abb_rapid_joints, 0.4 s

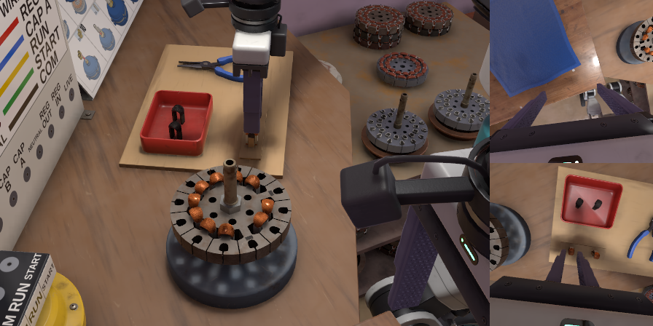R joints 124 48 -118 107 -69 83 -111, 438 -234 847, 1 0 -100, -28 -96 0, 28. L joints -26 134 49 97 130 -97 38, 405 285 1008, 0 0 -100, 0 -100 0, 128. Torso joints 195. Camera 584 450 1401, -14 -72 -68, -98 19 0
T_ROB_R: MoveAbsJ [124.0,47.8,-117.6,106.8,-69.2,82.6,-111.2], vmax, fine, tool0;
T_ROB_R: g_MoveTo 27.8;
T_ROB_L: MoveAbsJ [-26.1,134.0,49.0,96.8,130.4,-97.0,37.6], vmax, fine, tool0;
T_ROB_L: g_MoveTo 128.0;
Set_torso [194.8];

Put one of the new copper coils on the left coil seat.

T_ROB_R: MoveAbsJ [122.2,47.8,-118.1,107.3,-70.8,80.9,-110.8], vmax, fine, tool0;
